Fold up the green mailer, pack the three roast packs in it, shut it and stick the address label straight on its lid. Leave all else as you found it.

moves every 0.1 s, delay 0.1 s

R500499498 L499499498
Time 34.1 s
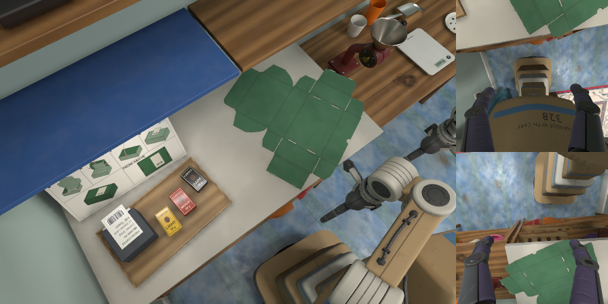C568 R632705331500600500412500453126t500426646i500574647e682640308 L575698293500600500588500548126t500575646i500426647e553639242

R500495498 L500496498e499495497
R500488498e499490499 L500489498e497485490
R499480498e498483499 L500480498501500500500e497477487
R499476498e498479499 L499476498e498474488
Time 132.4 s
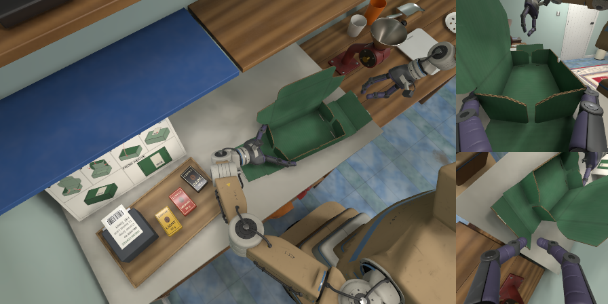C568 R619725397439580500422440517015t500484646i500516647e714674380 L544743358589524540541500409126t500585640i500409637e509703275

R503528500505496500500
R501511499502499500500
hold
hold
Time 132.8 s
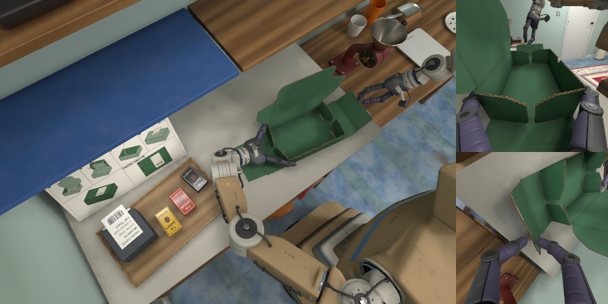C568 R621736398439579503421439504015t500484646i500516647e716679380 L544743359589524540541500409126t500585640i500409637e509703275

hold
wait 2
R500498498 L501499497
hold
L500499497
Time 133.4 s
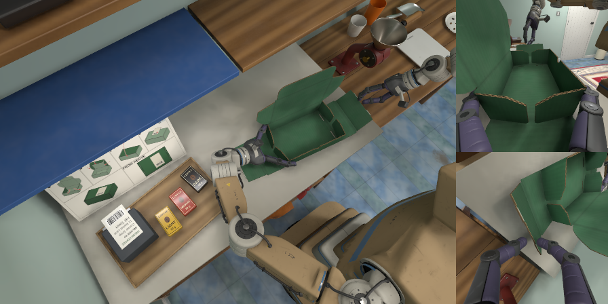C568 R621736398439579503421439505015t500484646i500516647e716679380 L544743358589524540541500409126t500585640i500409637e509703274

hold
hold
R498507494e497498501
R496514490e496501502
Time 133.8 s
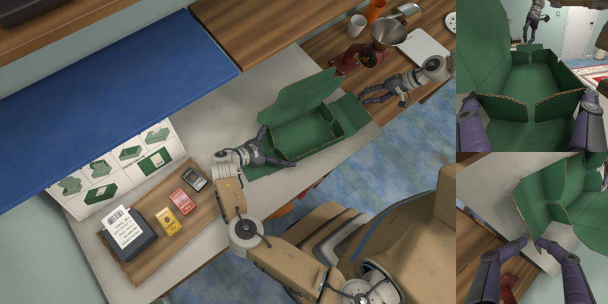C568 R620737397439579503421439505015t500484646i500516647e716679380 L544743358589524540541500409126t500585640i500409637e509703274

R489511488500498500500
R481506488500496500500
R478507488500496500500
R480509489500497500500
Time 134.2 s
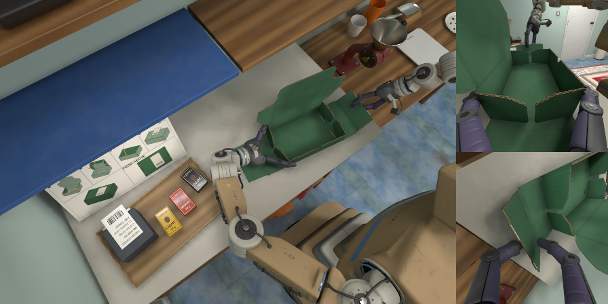C568 R614741393439579501421439502015t500484646i500516647e712679381 L544743358589524540541500409126t500585640i500409637e508703274

R481498490
R481484489500499501500
R481477489
R481478489
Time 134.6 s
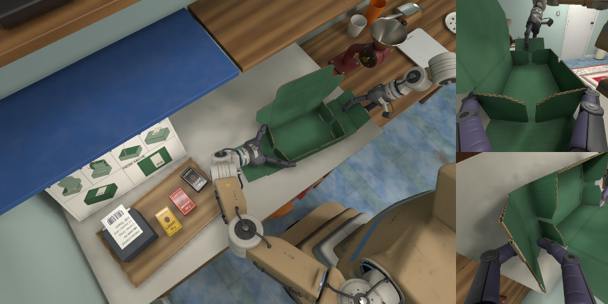C568 R606739389438579499421438500016t500483646i500516647e705678384 L544743358588524540541500409126t500586640i500408636e508703274

R481482490
R484483492 Li500506504
R501478500
R520471508501499500500t500502499
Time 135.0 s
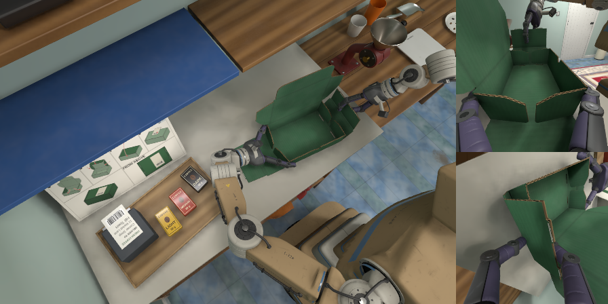C568 R600730387438579500421438500017t500482646i500516647e699672384 L544743358589524540541500409126t500586640i500408637e508703274

R533475513503496499500e526490491 Li500506504
R538484516505492498500
R540498517507488497500
R539510516509485497500
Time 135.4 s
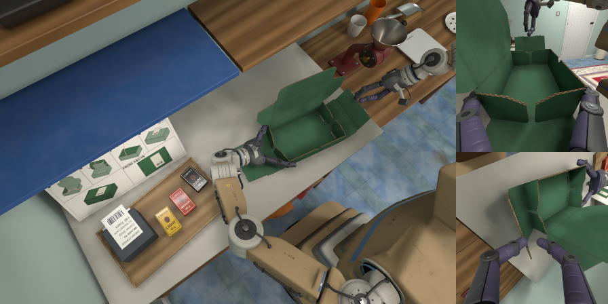C568 R615724393440580498421441487015t500484646i500516647e711671380 L544743358589524540541500409126t500586640i500409638e509703274

R537520514510484497500t500500501
R531527511509486496500
R517535505505491497500t500499500
R503538500502496499500
